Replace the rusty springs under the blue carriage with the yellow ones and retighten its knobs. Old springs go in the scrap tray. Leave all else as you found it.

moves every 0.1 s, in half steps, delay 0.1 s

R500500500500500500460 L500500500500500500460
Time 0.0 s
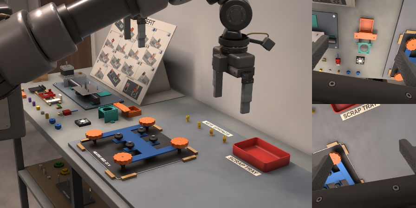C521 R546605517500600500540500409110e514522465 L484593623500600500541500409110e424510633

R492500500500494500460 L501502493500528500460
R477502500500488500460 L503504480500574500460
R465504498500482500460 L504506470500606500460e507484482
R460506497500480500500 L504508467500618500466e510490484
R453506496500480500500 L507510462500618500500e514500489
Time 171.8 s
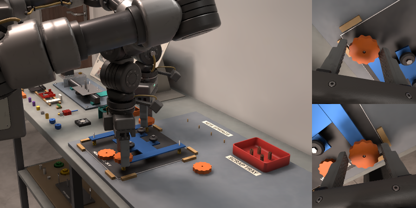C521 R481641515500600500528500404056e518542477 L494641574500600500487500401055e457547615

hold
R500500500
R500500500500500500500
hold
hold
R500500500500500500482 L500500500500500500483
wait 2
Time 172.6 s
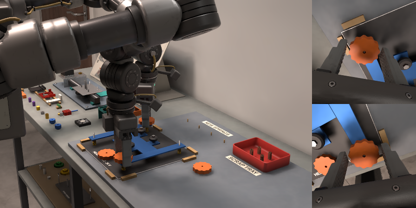C521 R481641515500600500534500406056e518542477 L494641574500600500494500400055e457547616

hold
hold
hold
R500498500500524500500 L499498501500524500500
R500498500500568500500 L499498501500568500500
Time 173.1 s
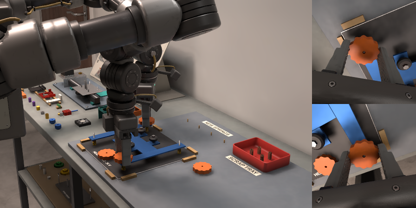C521 R481641515500600500533500406046e518542477 L494641574500600500493500400046e457548616

R500498500500602500500 L499498501500602500500e501478490
R500498500500616500500 L499498499500616500500
R500498500500616500500 L499498499500616500500
R500498500500618500500e499498501 L500498500500618500500e501472487
R500498500500618500500 L500498500500618500500
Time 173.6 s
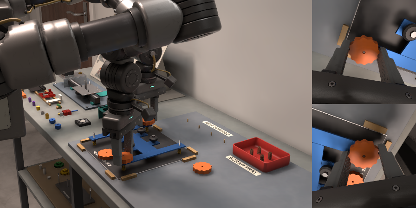C521 R481641515500600500449500414046e518543476 L494641574500600500419500441046e457543614

R500498500500618500500 L500500500500618500500
R500498500500616500500 L500500500500618500500e501474484
R499498499500616500500 L500500500501616499500
R499498499500618500500e499498501 L500500500501616499500
R499500499500618500500 L500500500501618499500
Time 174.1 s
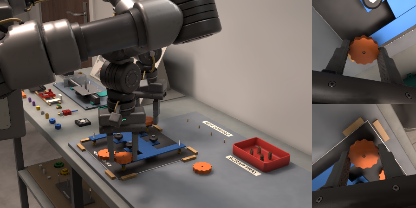C521 R481641515500600500400500497046e518544476 L494641574500600500407500537046e458537610

R499500499500616500500 L500500500501618499500e500492494
R499498499500616500500 L500500500501616499500
R499498499500616500500e500498500 L500500500500616500500e499504504
R499500499500618500500 L500500500500618500500
R499500499500616500500 L500500500500616500500e499502504
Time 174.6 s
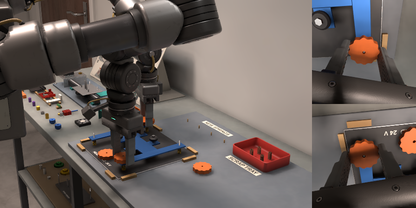C521 R481641515500600500444500583046e518544476 L494641574500600500482500598046e458534608

R497498500500618500500 L500500500500618500500
R497498500500618500500 L500500500500618500500e499504507
R500498500500618500500 L500498500500618500500
R500498500500618500500e500498500 L500498500500618500500e500502503
R500498500500618500500 L499500499500618500500e499502504
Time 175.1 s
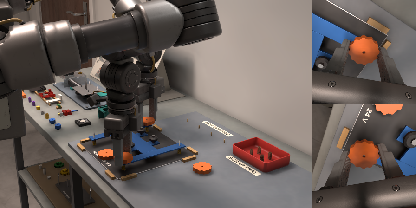C521 R481641515500600500541500591046e518545476 L494641574500600500574500567046e458534608

R500498500500616500500 L499500499500616500500
R500498500500616500500 L499498499500616500500e499498501
R500498500500618500500 L499500499500618500500
R500498500500618500500e499498501 L499500499500618500500
R500498500500592500500 L499500499500594500500
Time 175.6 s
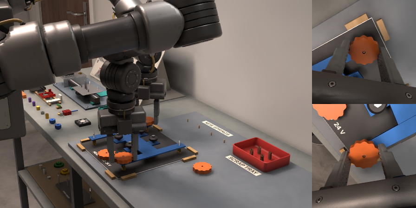C521 R481641515500600500599500515046e519545476 L494641574500600500597500474046e458534608

R500498500500552500500 L499500499500552500500
hold
hold
hold
R500498500500498500510 L499498499500500500510
R500498500500498500509 L499498499500500500509
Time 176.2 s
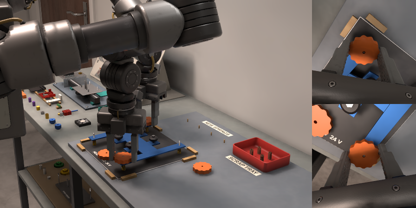C521 R481641515500600500598500482046e519545476 L494641574500600500583500444046e458532606

R500498500500500500500
hold
R500502500500476500500 L500500500500474500500
R500502500500432500500 L501500501500432500500
R500500500500398500500 L500502503500398500500
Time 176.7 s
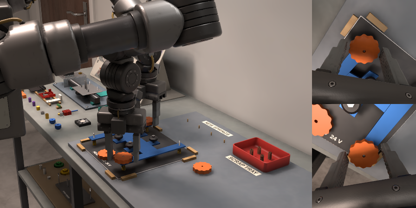C521 R481641515500600500599500487055e519545476 L494641573500600500586500449055e458532607

R499498501500386500500e499494501 L500500500499386499500
R499500499500384500500 L500500500500384500500
R499500499500382500500 L500498500500382500500
R500500500500382500500e499496501 L500500500500382500500
R500500500500382500500 L500500500500382500500
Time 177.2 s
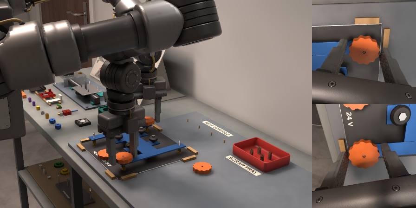C521 R481641515500600500569500572055e519545476 L494641574500600500592500538055e458538611

R499500501500382500500 L499500501500384500500e500520508
R499498501500382500500 L499500501500382500500
R500500500500382500500 L500500500500382500500
R500500500500384500500e500494500 L500500500500382500500
R500500500500384500500 L500500500500384500500
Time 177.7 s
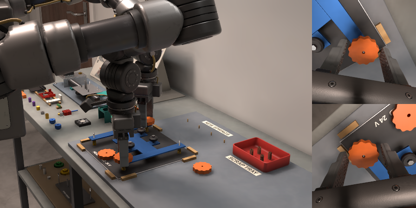C521 R481641515500600500475500597055e518544476 L494641574500600500516500599055e457544614

R500500500500382500500 L500500500500384500500e499514507
R499500499500384500500 L500500500500384500500e500498500
R500500500500384500500 L500500500500384500500
R501498499500382500500 L499500499500382500500e500500500
R500498500500384500500 L499500499500384500500e500498500
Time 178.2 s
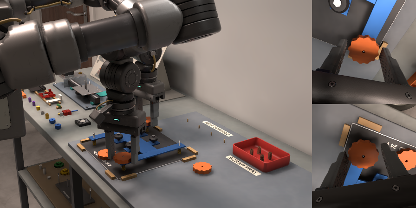C521 R481641515500600500405500531055e518544477 L494641574500600500426500567055e457547616

R500500500500384500500e499492501 L500500500500384500500
R500500500500382500500 L500500500499382501500e500498500
R500500500501382501500 L500500500499382501500e499494501
R499500501501382501500 L500498500500382500500
R499500499500382500500 L499500499500382500500e499496501
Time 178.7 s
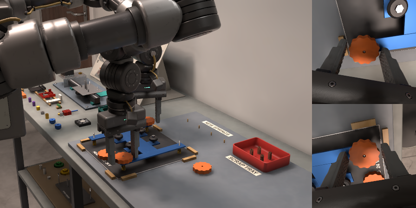C521 R481641515500600500417500445055e518542477 L494641574500600500401500483055e457547616

R500500500500384500500 L500500500500384500500
R500500500500384500500 L500498500500384500500e500498500
R500500500500382500500 L499500501500382500500e500498500
R500500500500406500500 L500500500500406500500
R500500500500450500500 L499500499500450500500
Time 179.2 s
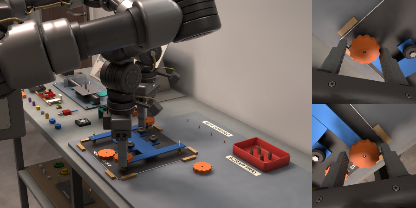C521 R481641515500600500513500401055e518542476 L494641574500600500472500404055e457547616

hold
hold
hold
R499500499500500500483 L500500500500500500483
hold
hold
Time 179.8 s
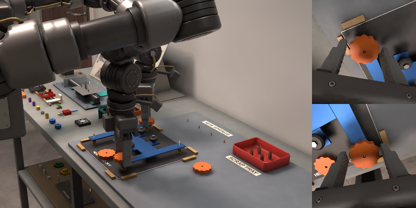C521 R481641515500600500534500406055e518542477 L494641574500600501493501400055e457548616

hold
hold
hold
R500498500500524500500 L500500500500526500500
R500498500500568500500e497496503 L500500500500568500500e500482494
R500498500500602500500 L500500500500602500500
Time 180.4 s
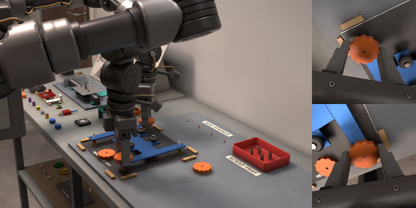C521 R481641515500600500530500405046e518543476 L494641574500600500489500401046e457548616

R500500500500614500500 L500500500500612500500
R500500500500616500500 L500500500500616500500e500476492
R500498500500616500500 L500500500500616500500
R500498500500616500500e499496501 L500500500500616500500
R500500500500618500500 L499500499500618500500
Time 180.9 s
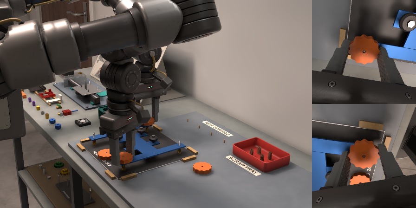C521 R481641515500600500433500426046e518543476 L494641574500600500409500459046e457542613

R500500500500616500500 L499500499500618500500e503474483
R500500500500618500500 L499500499500618500500
R500500500500618500500 L499500499501618499500
R500500500500618500500e500500500 L499500499501616499500
R500500500500618500500 L499500499501618499500e501490490
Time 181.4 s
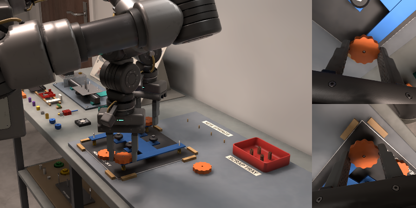C521 R481641515500600500402500517046e518544477 L494641574500600500417500556046e458536610

R500500500500616500500 L499500499500616500500
R500500500500618500500 L499500499500618500500e500504503
R500500500500616500500 L497500500500616500500
R500500500500618500500 L497500500500618500500e500504503
R500500500500618500500 L497500500500618500500
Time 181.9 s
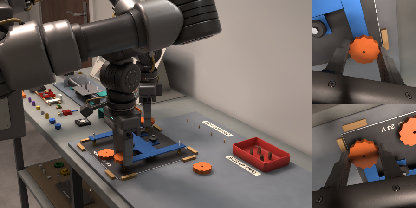C521 R481641515500600500462500592046e518544476 L494641574500600500502500600046e458535609

R500498500500618500500e500498497 L497500500500616500500e501500499
R500498500500616500500 L497500500500616500500e499502504
R500498500500616500500 L497500500500618500500e499502504
R499500501500616500500 L499500501500616500500e500504503
R499500501500618500500 L499500501500618500500
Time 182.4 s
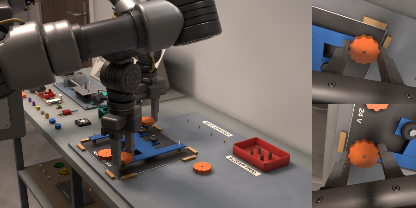C521 R481641515500600500558500582046e518544476 L494641573500600500586500551046e458534609

R499498501500618500500 L499500501501616499500e499502504
R499498501500618500500 L499500501501616499500
R499500501500618500500e500498500 L499500501501618499500
R499500501500592500500 L499500501501594499500
R500498500500550500500 L500500500501552499500
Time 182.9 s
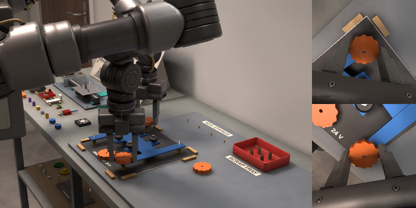C521 R481641515500600500600500505046e519545476 L494641573500600500594500465046e458533608

R500498500500516500500
hold
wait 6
R499498501500500500510 L500500500500500500510
R499498501500500500509 L500500500500500500509
hold
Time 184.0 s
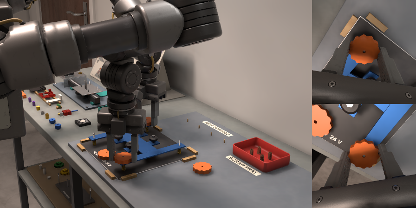C521 R481641515500600500598500483049e519545476 L494641574500600500583500444051e458532606

hold
R500500500500476500500 L500500500499476499500
R500500500500434500500 L500500500499432499500
R500500500500398500500 L499500501500398500500
R500500500500384500500 L500498500500386500500
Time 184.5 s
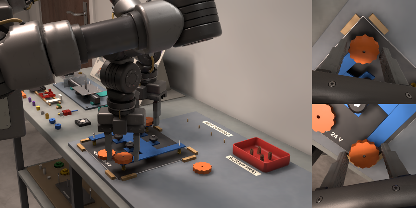C521 R481641515500600500600500501055e519545476 L494641574500600500592500461055e458533608

R501500499500384500500e497494503 L500500500500384500500
R501500499500384500500 L500500500500382500500
R500498500500384500500 L500500500500382500500
R499498501500382500500 L499500501500382500500
R499500501500382500500e500496500 L500500500500384500500
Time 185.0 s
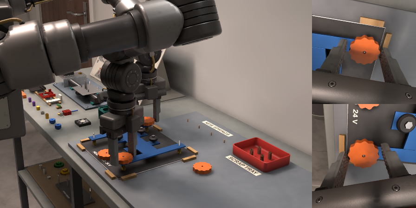C521 R481641515500600500554500584055e518545476 L494641573500600500583500556055e458540612

R499500499500384500500 L500500500500384500500e499520510
R499500499500382500500 L500500500500382500500
R500498500501382501500 L500498500500384500500
R500500500501382501500e499496499 L500500500500384500500
R500500500500384500500 L500500500500384500500e499516507
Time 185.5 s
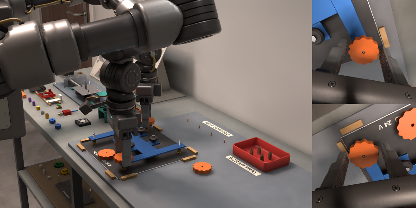C521 R481641515500600500466500594055e518544476 L494641574500600500507500600055e457546615

R500500500501384499500 L500500500500384500500e500498500
R500500500500384500500 L500500500500384500500
R500500500500382500500 L499500499500382500500e500498500
R500500500500382500500 L499500499500382500500e499494501
R500500500500384500500 L500498500500384500500
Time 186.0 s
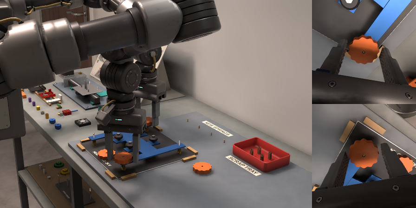C521 R481641515500600500401500512055e518543477 L494641574500600500414500551055e457548616

R500500500500384500500 L500500500500384500500e500500500
R499500499500384500500 L500500500500384500500e500498500
R500498500500384500500 L500500500500384500500
R500498500500384500500 L500500500500384500500e500498500
R500500500500384500500 L500500500499384499500
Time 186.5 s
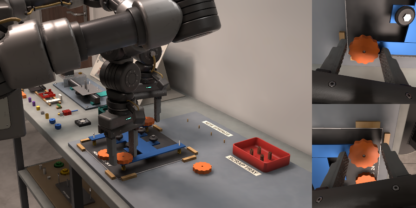C521 R481641515500600500437500422055e518543477 L494641574500600501411500454055e457548616

R500500500500384500500e499494499 L500498500499384499500e500488500
R499500499500382500500 L499500499499382501500e499494501
R500500500500406500500 L500498500499408501500
R499500499499450501500 L500500500500450500500
R500500500
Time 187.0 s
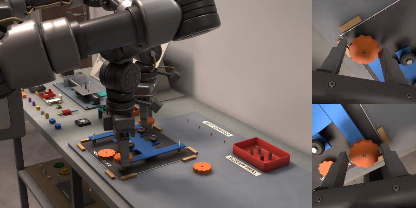C521 R481641515500600500521500402055e518542477 L494641574500600500480500402055e457547616

hold
L499500499
hold
hold
hold
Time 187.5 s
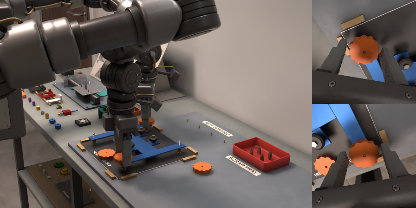C521 R481641515500600500534500406055e518542477 L494641574500600500493500400055e457548616

R500502500
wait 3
R499500499500500500483 L500500500500500500483
hold
R500500500
hold
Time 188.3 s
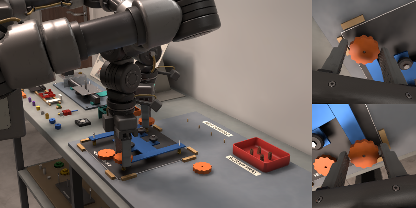C521 R481641515500600500534500406046e518542477 L494641574500600500493500400046e457548616

hold
hold
R500500500501524499500 L500500500500524500500
R500500500500566500500 L500500500500566500500
R500500500500602500500e500498500 L500500500500602500490e500476492
R500500500500614500500 L500500500500614500500
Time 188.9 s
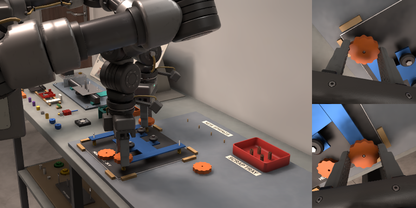C521 R481641515500600500515500401046e518543477 L494641574500600500474500403046e457547615

R500500500500616500500 L500500500500616500500
R500500500500618500490 L500500500500618500500e501474487
R500500500500618500500 L500500500501618499500
R500500500500616500500 L500500500501616499500
R500500500500618500500e500498500 L500500500501616499500
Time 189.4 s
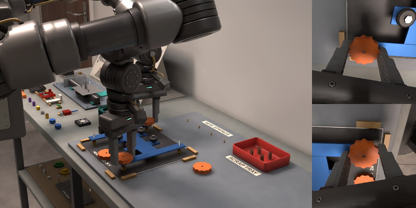C521 R481641515500600500425500434046e518543476 L494641574500600500405500469046e457541613

R500500500500618500500 L499500499501618499500
R499500499500616500500 L499500499501618499500e503472480
R499500499500616500500 L499500499501616499500
R499500499500618500500 L499500499501618499500e500490494
R499500499500618500500 L499500499501618499500
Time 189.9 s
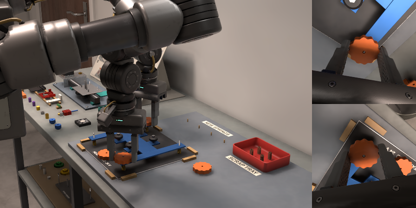C521 R481641515500600500404500527046e518544476 L494641574500600500423500564046e458535609

R499500499500618500500e500498500 L499500499500618500500e500502503
R499500499500618500500 L499500499500618500500
R499500499500618500500 L499500499500618500500e499506507
R499500499500618500500 L497500500500616500500
R497500500500618500500 L497500500500616500500e499500501
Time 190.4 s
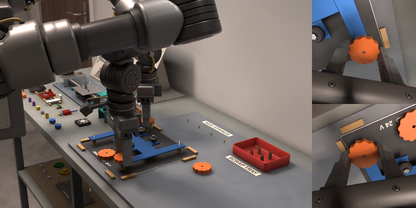C521 R481641515500600500472500596046e518544476 L494641574500600500513500599046e458535608

R497500500500616500500 L497500500500616500500e500500500
R497500500500616500500 L499500501500616500500e500504503
R497500500500618500500 L499500501500618500500e500504503
R499500501500616500500 L500500500500618500500
R499500501500616500500 L500500500500618500500e499502504
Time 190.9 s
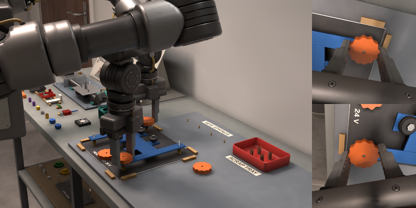C521 R481641515500600500558500581046e518545476 L494641574500600500586500551046e458535609

R499500501500618500500 L500500500500618500500
R499500501500620500500e501498499 L500500500500618500500
R499500501500594500500 L500500500500592500500
R499500501500550500500 L500500500500550500500
hold
